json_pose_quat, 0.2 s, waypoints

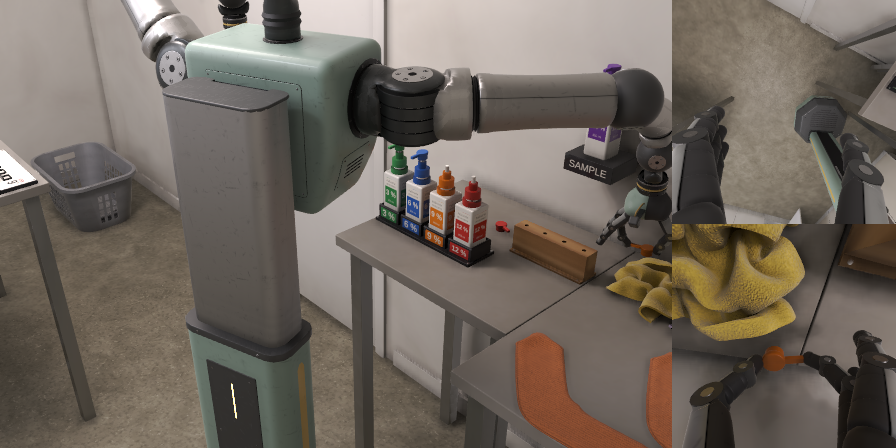R 568 -559 904, 16 -1 -99, 6 100 0, 44, tips 0 -32 145, 23 83 143, 0 29 146, -23 83 143. L 442 426 1158, 0 0 -100, 0 -100 0, 126, tips 0 76 145, 23 -74 147, 0 -74 147, -23 -74 147. Base. Camera -917 -717 1720, 74 47 -48, 53 -85 -3
{"right": {"position": [0.568, -0.559, 0.904], "rotation": [0.080, 0.027, 0.996, -0.003], "gripper": 0.044, "thumb": [0.000, -0.032, 0.145], "index": [0.023, 0.083, 0.143], "middle": [0.000, 0.029, 0.146], "ring": [-0.023, 0.083, 0.143]}, "left": {"position": [0.442, 0.426, 1.158], "rotation": [0.000, 1.000, 0.000, -0.001], "gripper": 0.126, "thumb": [0.000, 0.076, 0.145], "index": [0.023, -0.074, 0.147], "middle": [0.000, -0.074, 0.147], "ring": [-0.023, -0.074, 0.147]}, "base": [0.000, 0.000, 0.000]}

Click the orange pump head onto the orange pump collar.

{"right": {"position": [0.563, -0.559, 0.913], "rotation": [0.079, 0.027, 0.996, -0.003], "gripper": 0.029, "thumb": [0.000, -0.020, 0.142], "index": [0.023, 0.080, 0.144], "middle": [0.000, 0.011, 0.142], "ring": [-0.023, 0.080, 0.144]}, "left": {"rotation": [0.000, 1.000, 0.000, 0.000]}}
